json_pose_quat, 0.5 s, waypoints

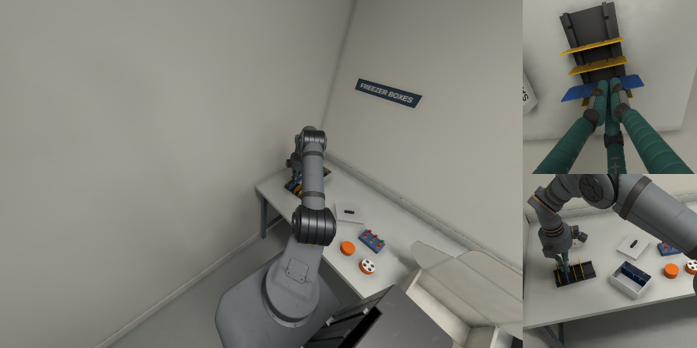R 501 -441 74, 0 0 -100, -66 76 0, 6. Base. Camera 9 124 862, 59 -38 -71, -54 -84 0
{"arm": {"position": [0.501, -0.441, 0.074], "rotation": [0.000, -0.350, 0.937, -0.001], "gripper": 0.006}, "base": [0.000, 0.000, 0.000]}

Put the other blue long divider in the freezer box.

{"arm": {"position": [0.416, -0.415, 0.120], "rotation": [0.000, -0.436, 0.900, 0.001], "gripper": 0.000}}
